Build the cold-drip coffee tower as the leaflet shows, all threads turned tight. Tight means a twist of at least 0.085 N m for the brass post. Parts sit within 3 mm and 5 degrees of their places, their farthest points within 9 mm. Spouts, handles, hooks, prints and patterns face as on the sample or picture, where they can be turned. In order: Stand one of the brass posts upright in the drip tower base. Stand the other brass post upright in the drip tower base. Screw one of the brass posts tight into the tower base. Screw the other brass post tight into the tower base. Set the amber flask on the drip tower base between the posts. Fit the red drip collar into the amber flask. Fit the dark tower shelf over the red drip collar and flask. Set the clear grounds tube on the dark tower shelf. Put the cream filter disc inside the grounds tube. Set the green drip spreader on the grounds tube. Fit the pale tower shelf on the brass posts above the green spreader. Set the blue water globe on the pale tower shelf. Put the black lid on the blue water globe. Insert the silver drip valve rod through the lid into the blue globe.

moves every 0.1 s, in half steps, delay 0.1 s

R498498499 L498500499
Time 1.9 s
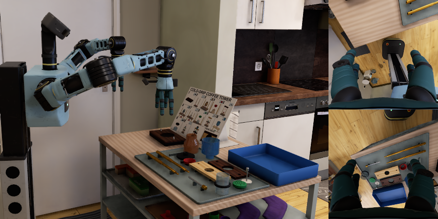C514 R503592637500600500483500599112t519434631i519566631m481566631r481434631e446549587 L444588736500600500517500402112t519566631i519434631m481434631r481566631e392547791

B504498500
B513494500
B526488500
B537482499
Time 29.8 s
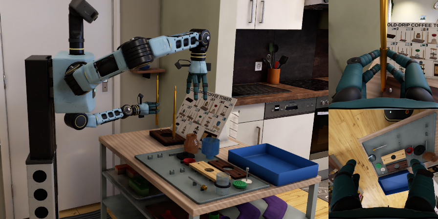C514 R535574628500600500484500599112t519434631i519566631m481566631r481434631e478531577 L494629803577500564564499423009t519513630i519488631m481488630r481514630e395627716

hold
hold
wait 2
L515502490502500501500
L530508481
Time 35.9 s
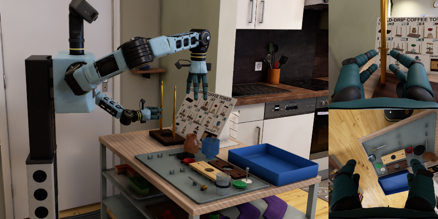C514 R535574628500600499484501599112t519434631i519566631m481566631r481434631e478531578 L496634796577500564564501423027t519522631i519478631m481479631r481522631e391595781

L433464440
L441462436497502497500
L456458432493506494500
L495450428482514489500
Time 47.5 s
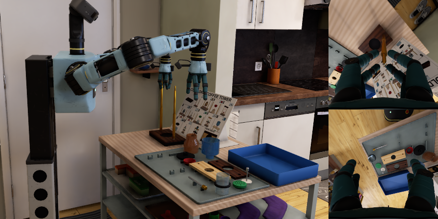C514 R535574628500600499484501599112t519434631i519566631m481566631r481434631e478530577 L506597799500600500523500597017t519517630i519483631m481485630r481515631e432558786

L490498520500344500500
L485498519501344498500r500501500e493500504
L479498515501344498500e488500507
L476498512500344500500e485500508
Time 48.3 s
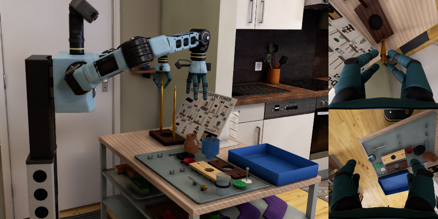C514 R535574628500600499484501599112t519434631i519566631m481566631r481434631e478530577 L501597805500600500400500501018t519517631i519482631m481483631r481517631e428559788

L477498485500346500500
L481498480500346500500
L483498477500344500500
L488498474500344500500
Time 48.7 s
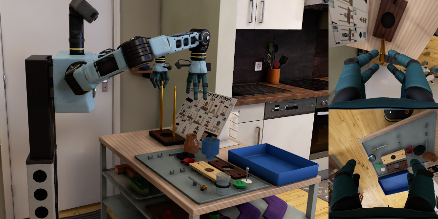C514 R535574628500600499484501599112t519434631i519566631m481566631r481434631e478530577 L498597803500600500436500423018t519517631i519482631m481483631r481517631e424560789

L495498474500344500500
L499498475500344500500e502500501
L505498474501344498500e507498498
L511498476501344498500e511498497
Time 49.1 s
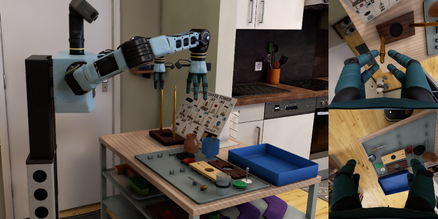C514 R535574628500600499484501599112t519434631i519566631m481566631r481434631e478530577 L497597799500600500519500402018t519517631i519482631m481483631r481517631e423561790

L516498479501344498500e520498495
L517500484500352500500
L513500489500394500500
L506498493500442500500
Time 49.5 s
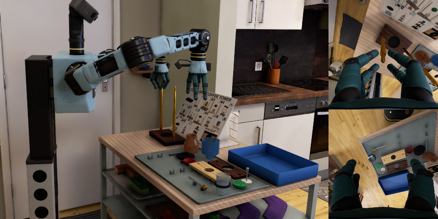C514 R535574628500600499484501599112t519434631i519566631m481566631r481434631e478531577 L499597796500600500588500453018t519517631i519482631m481483631r481517631e425560789

hold
hold
hold
hold
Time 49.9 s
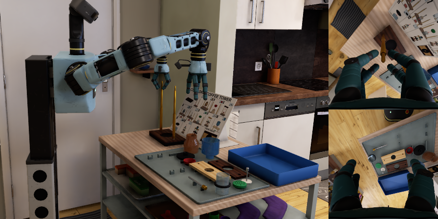C514 R535574628500600499484501599112t519434631i519566631m481566631r481434631e478530577 L500597796500600500597500477018t519517631i519482631m481483631r481517631e426560789

L498498499500502500500t500494500i500504500m500505500r500495500
L498498501500504500500
L498498501500506500500t500494499i500504500m500505500r500495500
L498498501500506500500t500499499i500504500m500504500r500496500
L496498499500508500500t500496498i500504498m500504498r500496498
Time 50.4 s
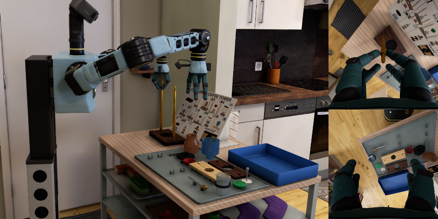C514 R535574628500600499484501599112t519434631i519566631m481566631r481434631e478531577 L500597796500600500597500475010t518512632i519486631m481487631r481513631e426560789

L494498500500516500500t500488495i500516493m500515493r500485493
L489498503500556500500t500480490i500526485m500525485r500475485
L483498508500602500500t500476487i500532480m500528481r500472481
L478498513500636500500t500478487i500531480m500525483r500475483
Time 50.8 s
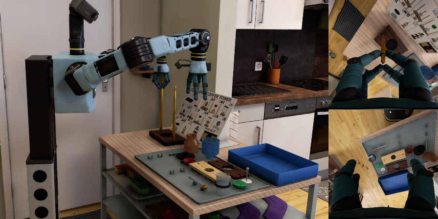C514 R535574628500600499484501599112t519434631i519566631m481566631r481434631e478531577 L500597796500600500593500464006t518511630i519488630m481495628r481506628e426560789

L479498517501650498500t500478488i500531481r500476484
L484498521500654500500i500530481m500524484
L489496524500656500500t500479488
L495496526500656500500e506494500
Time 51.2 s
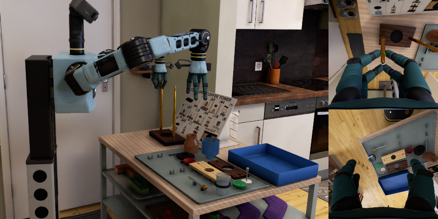C514 R535574628500600499484500599112t519434631i519566631m481566631r481434631e478530577 L497597799500600500539500408005t518510630i519488630m481495628r481505628e423561790

L501496525500656500500e509492498
L506496522500656500500e516492496
L511498520500656500500e522494494
L516496517501656498500
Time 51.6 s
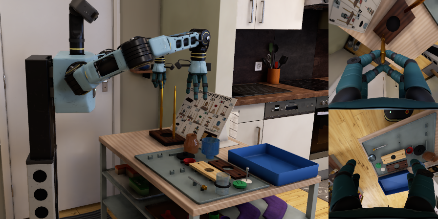C514 R535574628500600499484501599112t519434631i519566631m481566631r481434631e478530577 L497597803499600500453500412005t519510630i519488630m481495628r481505628e424560790

L520496512501656498500
L521496506500656500500
L523496500500656500500
L522496494500656500500
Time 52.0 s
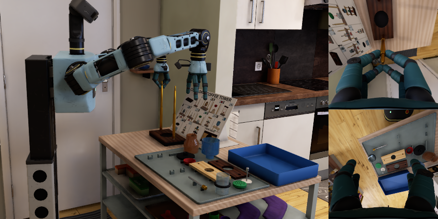C514 R535574628500600499484501599112t519434631i519566631m481566631r481434631e478530577 L500597805500600500402500482005t519510630i519488630m481495628r481505628e427559788

L522496489500654500500
Re503500505 L519496484500654500500e523492490
L514496479500656500500
L511496476500656500500
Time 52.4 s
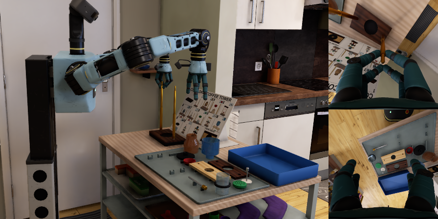C514 R535574628500600499484501599112t519434631i519566631m481566631r481434631e478530577 L504598804500600500424500564005t519510630i519488630m481495628r481505628e431559787

L505496472500656500500
L500496471500656500500
L493496471500656500500
L486496474500656500500e492498506
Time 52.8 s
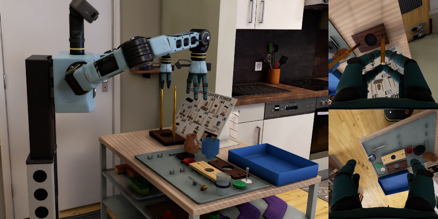C514 R535574628500600499484501599112t519434631i519566631m481566631r481434631e478530577 L506598801500600500502500600005t519510630i519488630m481495628r481505628e432559786

L482496476500656500500e486496507
L479496480500656500500e485496508
L477496485500648500500e486500507
L480496490500606500500e493500504
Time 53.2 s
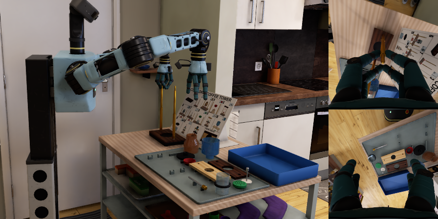C514 R535574628500600499484501599112t519434631i519566631m481566631r481434631e478530577 L505598797500600500579500561005t519510630i519488630m481495628r481505628e429559788

Le499500502
L493496496500520500500
hold
hold
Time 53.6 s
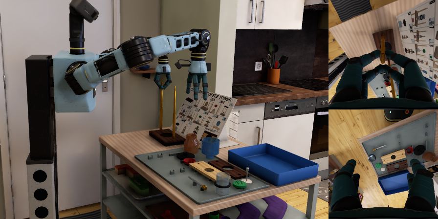C514 R535574628500600499484501599112t519434631i519566631m481566631r481434631e478530577 L503598796500600500598500519005t518510630i519488630m481495628r481505628e427559788

hold
L496496499500498500500t500489495i500517492m500513493r500487493
L496496499500496500500t500499500i500499500m500499500r500499500
L498496499502492501500t500502500i500498500m500498500r500502500
L501496498502482501500t500504500i500496500m500496500r500504500
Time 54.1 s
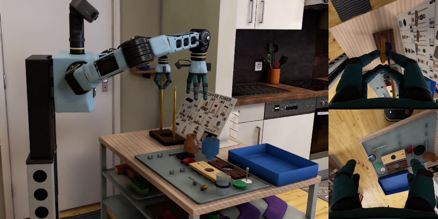C514 R535574628500600499484501599112t519434631i519566631m481566631r481434631e478530577 L502597796500600500598500519008t518512631i519487630m481493629r481506628e427559788

L506498502502442501500
L513498506500398500500
L516498511500364500500t500501500m500497501r500504501
Re502500507 L517498515500350500500t500502500m500495502r500505502e523496490
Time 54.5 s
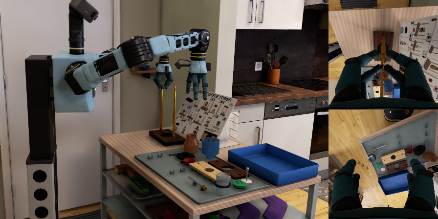C514 R535574628500600499484501599112t519434631i519566631m481566631r481434631e478530577 L504597797500600500585500553014t518515631i519484630m481490628r481509628e429559788

L512498518501346498500i500499500m500494502r500506502e519496493
L507498521501344498500i500499501m500495502r500505502e514494493
Re504508501 L500498523500344500500t500501500m500496501r500504501
L494498521500344500500
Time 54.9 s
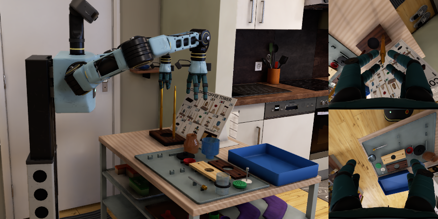C514 R535574628500600499484500599112t519434631i519566631m481566631r481434631e478530577 L506597800500600500513500599017t518517631i519483631m481485631r481515630e432559787

L490498520500344500500
L485498519502344501500
L481498516502344501500
L476498512500346500500e485502508
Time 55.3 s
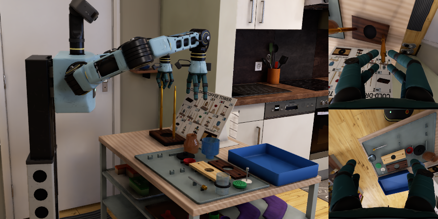C514 R535574628500600499484501599112t519434631i519566631m481566631r481434631e478531577 L505597804500600500431500572018t518517631i519483631m481483631r481517631e432559786

L473498507500346500500e481502507
L473498501500344500500e479500509
L472498497500344500500e477502508
L474498491500344500500e477502508
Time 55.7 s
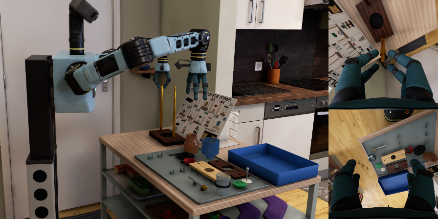C514 R535574628500600499484501599112t519434631i519566631m481566631r481434631e478531577 L501597805500600500400500492018t518517631i519483631m481483631r481517631e429559788

L477498485500344500500e479502507
L481498480500344500500
L483498477500344500500
L488498474500344500500
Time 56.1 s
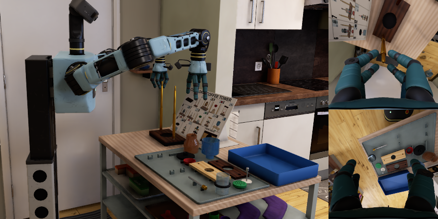C514 R535574628500600499484501599112t519434631i519566631m481566631r481434631e478531577 L498597803500600500444500417018t518517631i519483631m481483631r481517631e424559789

L495498474500344500500
L499498473500344500500
L505500474500344500500e506498500
L509498475500344500500
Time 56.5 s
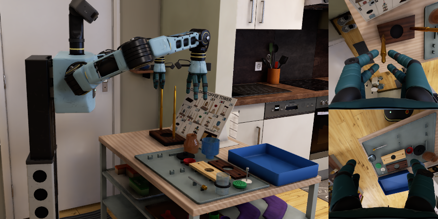C514 R535574628500600499484501599112t519434631i519566631m481566631r481434631e478531577 L497597799500600500529500404018t518517631i519483631m481483631r481517631e423561790

L514498479500344500500
L517498484500352500500
L513498489500394500500
L506500493500442500500
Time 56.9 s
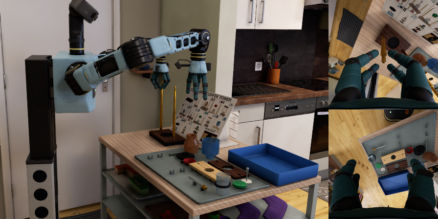C514 R535574628500600499484501599112t519434631i519566631m481566631r481434631e478531577 L500597796500600500592500460018t518517631i519483631m481483631r481517631e425560789

hold
hold
hold
hold
L498498499502502501500t500496500i500505500m500505500r500496500
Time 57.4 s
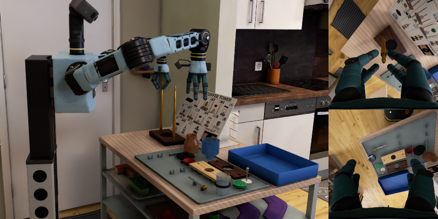C514 R535574628500600499484501599112t519434631i519566631m481566631r481434631e478531577 L500597796500600500597500475018t518517631i519483631m481483631r481517631e426561789

L498498499502504501500
L498498499500506500500i500506499r500496500
L497498497501506498500t500496500i500504499m500504500r500496500
L497498497501508498500t500495498i500509496m500508497r500492497
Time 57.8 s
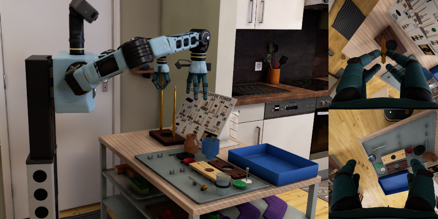C514 R535574628500600499484501599112t519434631i519566631m481566631r481434631e478531577 L500597796500600500596500473010t518514631i519487631m481487631r481513631e426561789

L494498498500518500500t500483492i500527485m500526486r500475486
L489498501500556500500t500474483i500540470m500537471r500464472
L484496506500600500500t500473482i500540468m500533472r500467473
L480496511500634500500t500473483i500540468m500533473r500467474
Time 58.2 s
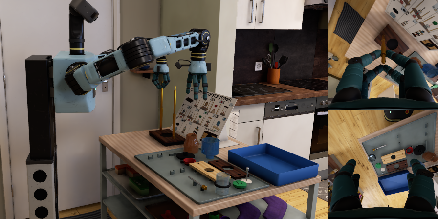C514 R535574628500600499484501599112t519434631i519566631m481566631r481434631e478531577 L499598796500600500590500456005t518511629i519490630m481496628r481505627e425561789

L481496516500650500500t500473483i500542466m500534471r500466472e488494505
L485496519500654500500i500542465e493492502
L490496522500656500500t500472482m500534470r500465471
L496496524500656500500
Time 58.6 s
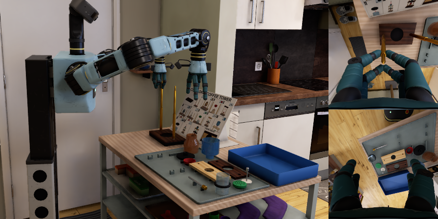C514 R535574628500600499484501599112t519434631i519566631m481566631r481434631e478531577 L497598799500600500528500404005t519511629i519490630m481496628r481505627e423560790

L500496523500654500500
L507496521501654498500
L512496518501654498500
L515496514500656500500
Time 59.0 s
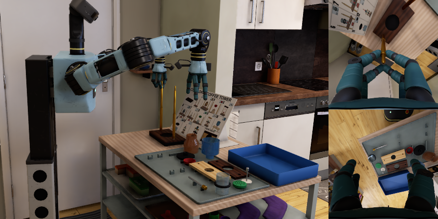C514 R535574628500600499484501599112t519434631i519566631m481566631r481434631e478531577 L498598803500600500443500418004t519511629i519490630m481496628r481505627e424560790

L518496509500656500500e531492492
L521494506500656500500e532492490
L523494500500654500500e532492488
L520494495500654500500e532496488
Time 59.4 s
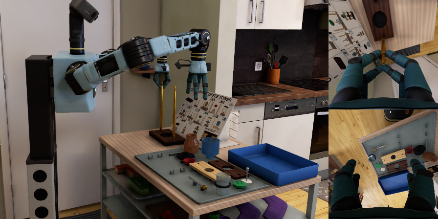C514 R535574628500600499484501599112t519434631i519566631m481566631r481434631e478531577 L501598805500600500400500493005t519511629i519490630m481496628r481505627e427559788

L520494489500654500500e530496489
L517494484500656500500e525496490
L514494479500656500500e521496493
Re503500505 L511494476500656500500e514494493
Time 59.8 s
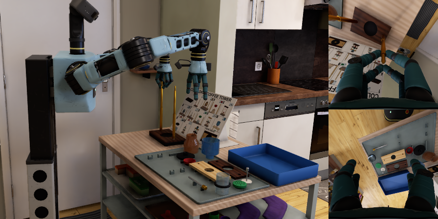C514 R535574628500600499484501599112t519434631i519566631m481566631r481434631e478530577 L505598804500600500431500572005t519510629i519490630m481496628r481505627e431559787

L505494474500654500500
L499494473500654500500
L493494473500654500500
L488494474500656500500
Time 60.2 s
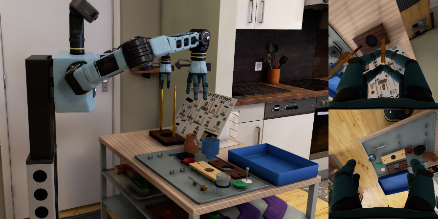C514 R535574628500600499484501599112t519434631i519566631m481566631r481434631e478530577 L506598800500600500512500599005t519510629i519490630m481496628r481505627e432559787

L483494477502656501500
L479494480502656501500
Re503504505 L477494485502646501500e486494507
L482494491500606500500
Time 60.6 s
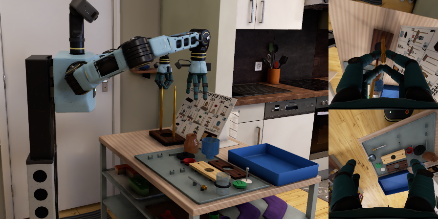C514 R535574628500600499484501599112t519434631i519566631m481566631r481434631e478530577 L504598797500600500585500553005t519511629i519490630m481496628r481505627e429559788

hold
hold
hold
hold
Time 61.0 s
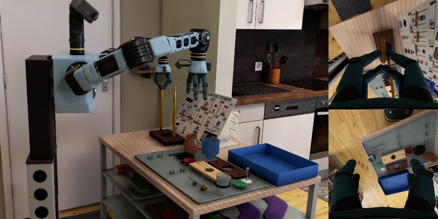C514 R535574628500600499484501599112t519434631i519566631m481566631r481434631e478531577 L502598796500600499598500520005t519510629i519490630m481496628r481505627e427559788

L497494497502500501500t500473483m500534471r500466472
Lt500485493i500525486m500520488r500480488
L499494498502498501500t500499500i500499500m500500499r500499500
L499494498502494501500t500502500i500498500m500498500r500502500
L499496498500492500500t500503500i500497500m500497500r500503500
L502496499500464500500t500502499
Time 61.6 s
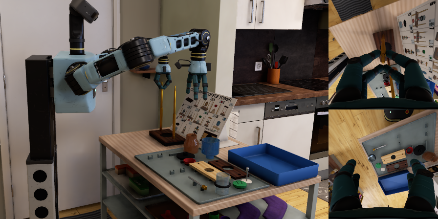C514 R535574628500600499484501599112t519434631i519566631m481566631r481434631e478531577 L503597796500600500598500521009t519512630i519487631m481493628r481507628e428558788

L510498503500420500500
L514500508500378500500
L515500512502356501500i500498500m500497500r500502500
L512500518502348501500t500501501m500494502r500505502
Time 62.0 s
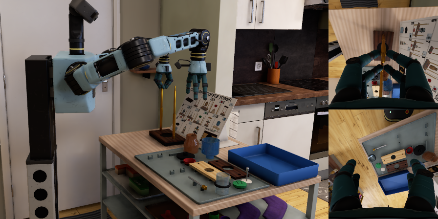C514 R535574628500600499484501599112t519434631i519566631m481566631r481434631e478531577 L504597797500600500584500554012t519514629i519486631m481492628r481509628e430559787

L509498519502344501500t500502501i500498500m500493502r500507502e519498493
L502498521501344498500t500502501i500498500m500494502r500506502e513496491
L498498522501344498500t500502501e509494496
L492498523501344498500m500497501r500503501
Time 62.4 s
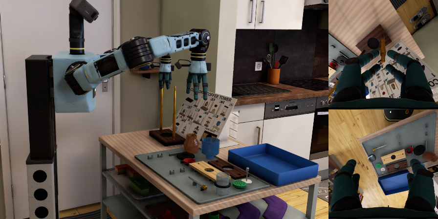C514 R535574628500600499484501599112t519434631i519566631m481566631r481434631e478530577 L506597800500600500511500599016t519516630i519484631m481486630r481514630e432559786

L488498522500344500500
L483498518500344500500
L478498513500346500500
L475498508500344500500
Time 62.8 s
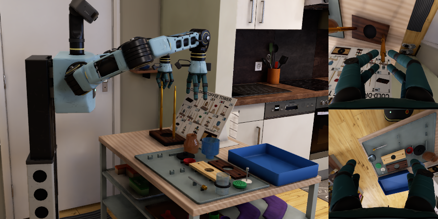C514 R535574628500600499484501599112t519434631i519566631m481566631r481434631e478531577 L505597804500600500430500571018t519517631i519483631m481483631r481517631e432559787

L472498503500344500500e478502511
L473498499500344500500e479500509
L473498493500344500500e477498508
L476498487500346500500e479500507
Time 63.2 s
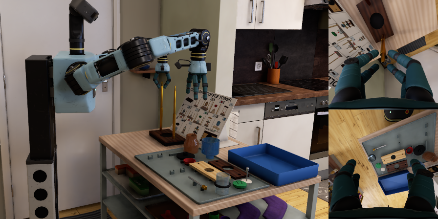C514 R535574628500600499484501599112t519434631i519566631m481566631r481434631e478531577 L501597805500600500400500490018t519517631i519483631m481483631r481517631e428559788

L478498484500344500500
L481498478500344500500
L486498475500344500500
L491498473500344500500
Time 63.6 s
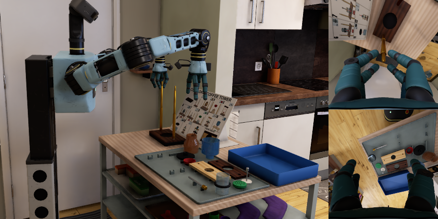C514 R535574628500600499484501599112t519434631i519566631m481566631r481434631e478531577 L498597803500600500445500416018t519517631i519483631m481483631r481517631e424560790

L497498472500344500500
L503498474500344500500e504500499
L509498475500344500500e511498497
L512498478500344500500
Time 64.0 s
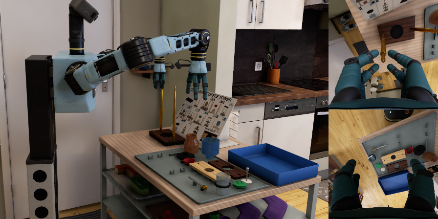C514 R535574628500600499484501599112t519434631i519566631m481566631r481434631e478531577 L497597799500600500530500405018t519517631i519483631m481483631r481517631e423561790

L515498481500344500500
L516498488501372498500
L510500492501418498500
hold
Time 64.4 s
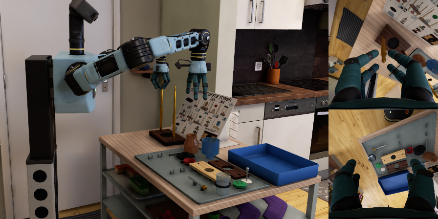C514 R535574628500600499484501599112t519434631i519566631m481566631r481434631e478531577 L500597796500600500592500461018t519517631i519483631m481483631r481517631e425561789

L499498498
hold
hold
L497498497500502500500t500496500i500504500m500504500r500496500
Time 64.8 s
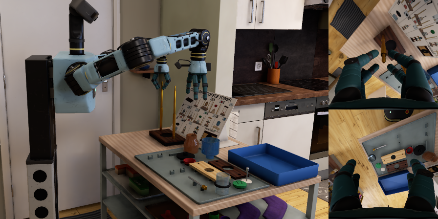C514 R535574628500600499484501599112t519434631i519566631m481566631r481434631e478531577 L500597796500600500597500477018t519517631i519483631m481483631r481517631e426561789

L497498497500504500500
L497498497500506500500t500496500i500504500m500504500r500496500
L496498499500506500500t500496500i500504500m500504500r500496500
L496498499500506500500t500499499i500502499m500502499r500498499
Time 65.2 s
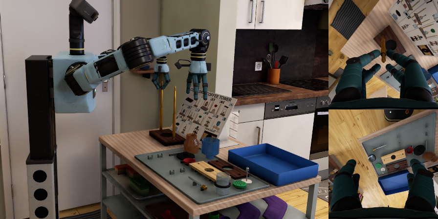C514 R535574628500600499484501599112t519434631i519566631m481566631r481434631e478531577 L500597796500600500597500475011t519513631i519486631m481487631r481513631e426561789

L496498499500506500500t500496498i500506497m500506497r500494497
L496498499500508500500t500493496i500511495m500510495r500490495
L494498498500518500500t500492497i500511495m500510496r500490496
L489498501500554500500
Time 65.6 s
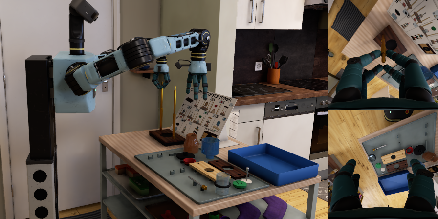C514 R535574628500600499484501599112t519434631i519566631m481566631r481434631e478531577 L500597796500600500596500471007t519512630i519488630m481493628r481507628e426561789

L484498506500596500500i500511496
L480498511500626500500
L481498516500640500500e490492506
L485498517500644500500
